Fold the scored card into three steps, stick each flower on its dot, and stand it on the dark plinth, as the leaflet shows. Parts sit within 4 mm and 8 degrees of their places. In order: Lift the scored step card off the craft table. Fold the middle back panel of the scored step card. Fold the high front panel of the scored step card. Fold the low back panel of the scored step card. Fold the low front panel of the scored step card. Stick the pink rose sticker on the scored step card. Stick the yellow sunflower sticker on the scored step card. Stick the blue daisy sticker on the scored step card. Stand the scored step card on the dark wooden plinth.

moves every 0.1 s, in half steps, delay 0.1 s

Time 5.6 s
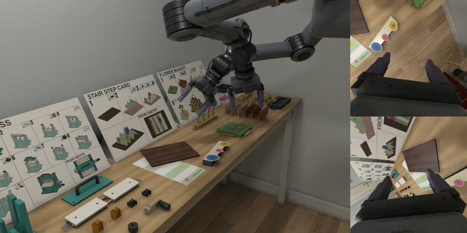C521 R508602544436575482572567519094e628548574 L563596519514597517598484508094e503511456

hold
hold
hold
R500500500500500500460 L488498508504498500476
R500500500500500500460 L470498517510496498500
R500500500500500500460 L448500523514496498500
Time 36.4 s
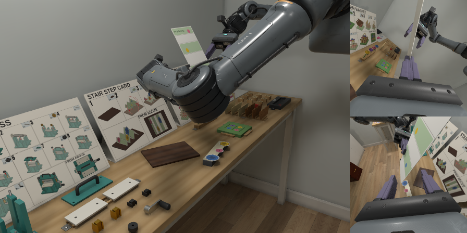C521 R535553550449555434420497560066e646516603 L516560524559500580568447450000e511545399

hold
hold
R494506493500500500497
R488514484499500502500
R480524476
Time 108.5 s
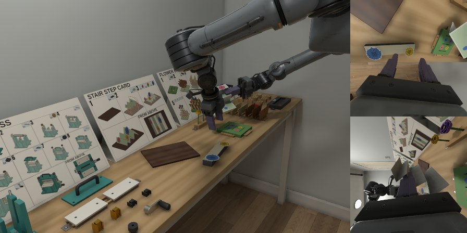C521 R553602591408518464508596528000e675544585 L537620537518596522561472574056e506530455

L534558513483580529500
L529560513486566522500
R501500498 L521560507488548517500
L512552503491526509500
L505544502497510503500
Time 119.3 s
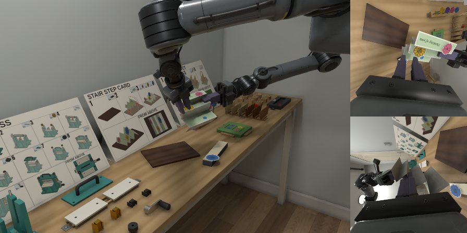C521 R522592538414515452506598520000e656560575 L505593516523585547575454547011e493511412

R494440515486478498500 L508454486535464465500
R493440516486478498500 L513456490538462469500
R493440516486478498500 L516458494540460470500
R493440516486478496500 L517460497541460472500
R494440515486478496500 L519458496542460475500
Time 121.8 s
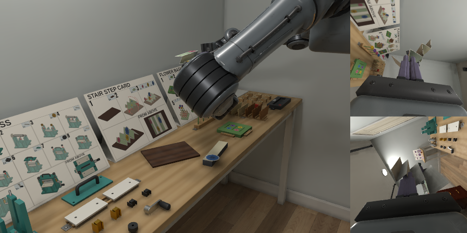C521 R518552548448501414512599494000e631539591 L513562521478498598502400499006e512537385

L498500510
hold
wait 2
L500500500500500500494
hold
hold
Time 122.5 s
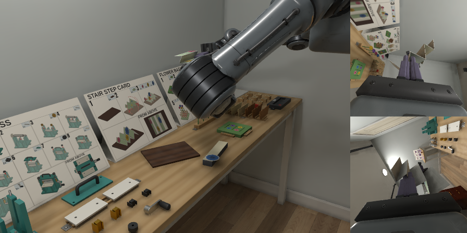C521 R518552548448500414511599493000e631539590 L512562524478498598502400499006e511538387

hold
hold
hold
L500500500499500497500
L500498500496500494500
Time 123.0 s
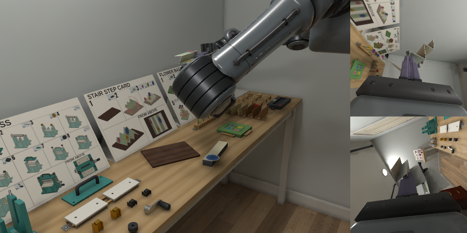C521 R518552548448500415511599494000e631539590 L512562524478498598502400499000e511538387

L497496501493500490500
L497496503491500485500
L497496501491500485500
L498496499492500488500
L497498501494500493500
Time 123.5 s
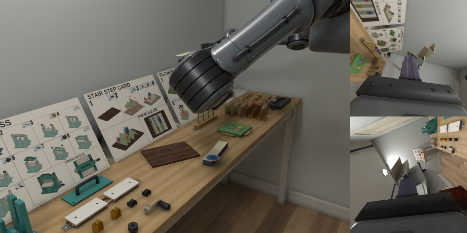C521 R518552548448500414511599493000e631539590 L512561524478507597490401505000e510535386

hold
L500500500
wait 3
R500500500500500500510
R500500500500500500508
hold
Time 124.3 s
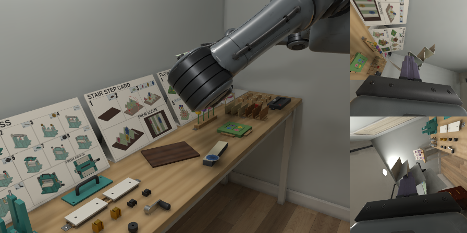C521 R518552548448500414511599494000e631539590 L512561525479509597488401507000e510534386

hold
hold
hold
R505500509
R515500526
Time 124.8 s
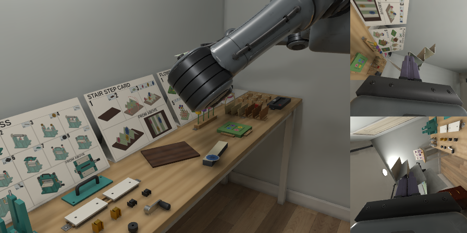C521 R518552548448500414511599493006e631539590 L512561525478510597488401507000e510534386

R522500538
R526502540
R520502529
R509500515
hold
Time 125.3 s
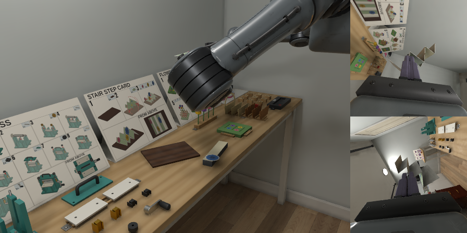C521 R524552557448500415511599494006e635536593 L512561525478510597488401507000e510534386

hold
hold
R504514491508500501540 L495512498
R508530482519498502540 L488526492500498504500
R513552471532498501540 L482542486502498510500
R516570463545496502540 L475556482501498512500
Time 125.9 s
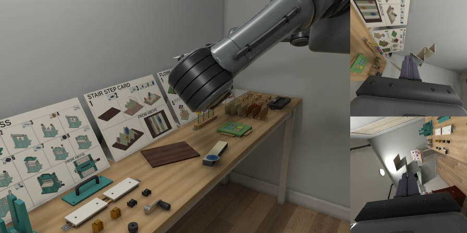C521 R524555555449506414511599500007e635536594 L510563524478509597490401507000e510534386

R515582456552492501540 L470564480501498513500
R511586455554490502530 L468568479500498515500e508516508
R510586454554488502500 L467570476500496515500e507518510
R510586454555486500500 L467570476502496516500
R507584455555484498500 L469570477502496516500
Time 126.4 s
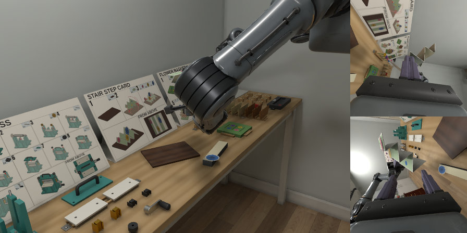C521 R528577543454544423506588547066e635532595 L502581518475505597503400506000e513539387

R505584454554482498500 L468568479500496515500
R505584454552478497500 L468568479500496515500
R506584457551476494500 L467570476500496515500
R504582456550476491500 L467570476500496515500
R504580456548474491500 L466568478498496514500
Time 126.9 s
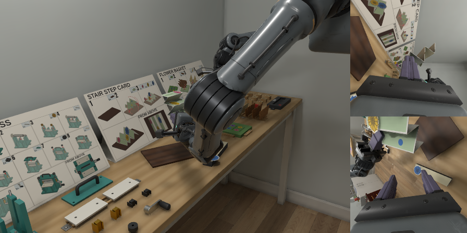C521 R529601530469579447495554584066e620532591 L493600512471500596518402506000e517548391

R504580456547472488500 L471560483499496513500
R505580459548470486500 L476550485500496511500
R505578459544470485500 L485534489
R504576460540472483500 L492518492499498502500
R502574466533476484500 L495506498
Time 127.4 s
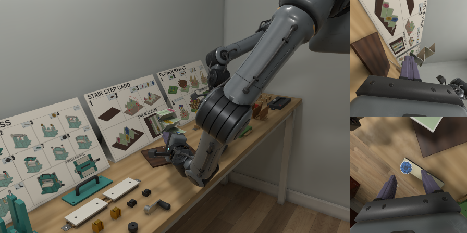C521 R531624519489598481473516595066e595533573 L486615507469498595528404507000e523557398

R502568475525482489500 L498502499499500502500
R503560488514490493500
R502548496506496496500
R500532500503498499500
R500518500
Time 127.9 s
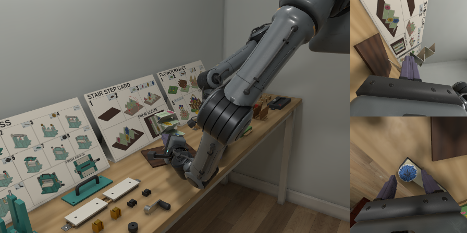C521 R531641513501600500460500592066e583537551 L485616507468498595529405507000e523557398

hold
hold
R499502497499500502482
R497502497
R497500497497502501500
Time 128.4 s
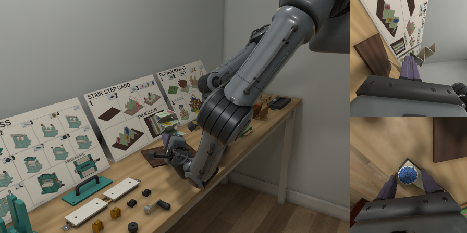C521 R531643513500600501460499591066e583538550 L485616507468498595529405507000e523557398

hold
R497498497
hold
hold
R502500501
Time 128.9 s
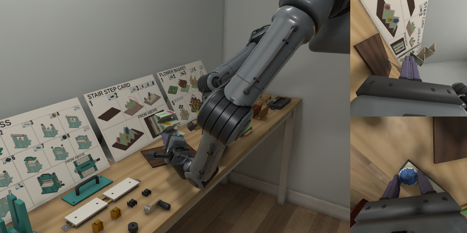C521 R530643512499600500460500592048e583538550 L485616507468498595529405507000e523557398

hold
hold
hold
R500492500
R500482500
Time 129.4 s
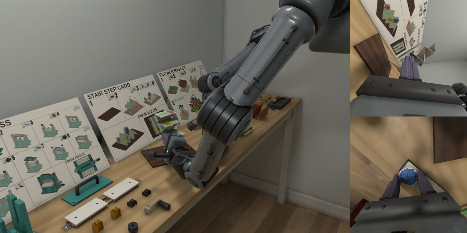C521 R531643512499600500460500592048e583538551 L485616507468498595529405507000e523557398

R500472504500502500500
R501466512499506502500 L501500503
R505464522498514504500 L505500504
R510466531497522507500 L508500508
R513470541496530509500 L514500513
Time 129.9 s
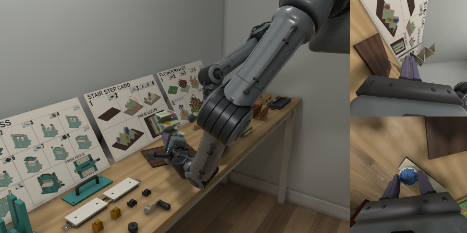C521 R531636515498600499466500594048e585535557 L486616507468498595529405507000e523557399

R514474548495534511500 L522500519
R515476550493534510500 L531500525e502506514
R517476551493534510500 L537500530e503508519
R515474550493536510500 L546500540
R516474549491536509500 L553500548
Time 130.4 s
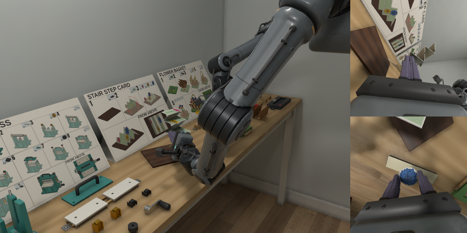C521 R535628528487599497496503600048e598534574 L492616513468498595529405507000e524558401

R515474550489534510500 L562502554
R515474550489534510500 L570502559
R514476548490532509500 L575500562
R509480543490528507500 L573500558
R499486537493522506500 L556500547
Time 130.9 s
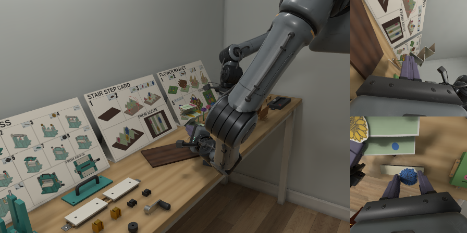C521 R539620541476597494528513595048e614533587 L510616528468498595529405507000e529565410

R489494530496516505500 L537500534e513512530
R478502519497508503500 L517500516
R473506512
R477506507 L501500498
R485504504
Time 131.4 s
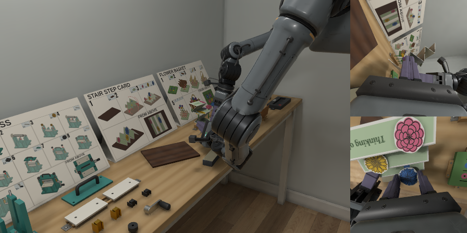C521 R536619549472596493540519590048e618533589 L519616536468498595529405507000e533567416

hold
hold
hold
R497502503
R492504503
R489504504499502502500
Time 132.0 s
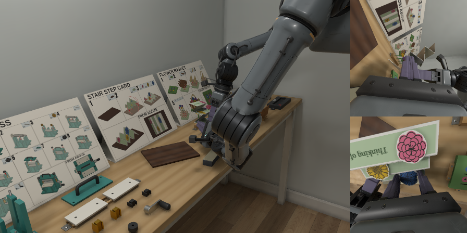C521 R534620550472596493539518590048e616533588 L520616536468498595529405507000e533567416

R488504501
R493506501
R496506500
hold
hold
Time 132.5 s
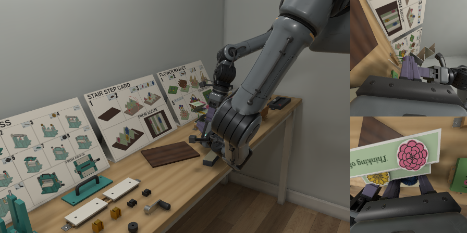C521 R531621550471595492540519590048e615533588 L519617536468498595529405508000e533567416

hold
R500500500502500501509
hold
R500502500500500500500
R500502500
